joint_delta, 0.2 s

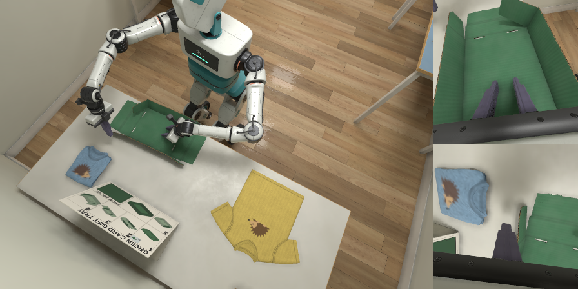R joints 95 23 -99 51 -80 72 105, 677 -190 90, 23 15 -96, -95 -18 -26, 0. L joints 76 38 -90 101 -89 47 -23, 477 3 20, 11 -61 -79, -99 -17 -1, 35. Torso joints 280. Base. Camera 748 524 1196, -30 -20 -93, -60 80 3

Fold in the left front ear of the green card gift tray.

R474471499451493476483501 L498497496498498501502501 B500500500
